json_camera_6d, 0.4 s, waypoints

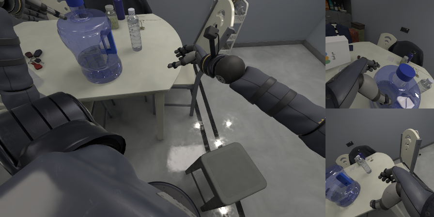R 45 -184 549, -82 3 57, 35 -76 55, 67, tips 15 6 125, 21 88 126, 4 88 125, -12 89 122, -28 90 109. L -376 -326 505, 41 -13 90, 83 46 -32, 93, tips 15 7 124, 21 -101 125, 4 -101 125, -12 -102 122, -28 -101 104. Camera 1315, 0 -57 -82
{"right": {"position": [0.045, -0.184, 0.549], "rotation": [-0.448, -0.654, -0.609, 0.353, -0.756, 0.551], "gripper": 0.067, "thumb": [0.015, 0.006, 0.125], "index": [0.021, 0.088, 0.126], "middle": [0.004, 0.088, 0.125], "ring": [-0.012, 0.089, 0.122], "little": [-0.028, 0.090, 0.109]}, "left": {"position": [-0.376, -0.326, 0.505], "rotation": [0.371, -0.880, -0.296, 0.832, 0.457, -0.315], "gripper": 0.093, "thumb": [0.015, 0.007, 0.124], "index": [0.021, -0.101, 0.125], "middle": [0.004, -0.101, 0.125], "ring": [-0.012, -0.102, 0.122], "little": [-0.028, -0.101, 0.104]}}

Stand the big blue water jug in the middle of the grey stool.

{"right": {"position": [0.039, -0.184, 0.552], "rotation": [-0.428, -0.649, -0.629, 0.345, -0.761, 0.550], "gripper": 0.067, "thumb": [0.015, 0.006, 0.125], "index": [0.021, 0.088, 0.126], "middle": [0.004, 0.088, 0.125], "ring": [-0.012, 0.088, 0.122], "little": [-0.028, 0.090, 0.109]}, "left": {"position": [-0.357, -0.351, 0.527], "rotation": [0.372, -0.880, -0.297, 0.831, 0.458, -0.315], "gripper": 0.077, "thumb": [0.015, -0.003, 0.124], "index": [0.021, -0.093, 0.125], "middle": [0.004, -0.093, 0.125], "ring": [-0.012, -0.093, 0.122], "little": [-0.027, -0.094, 0.107]}}
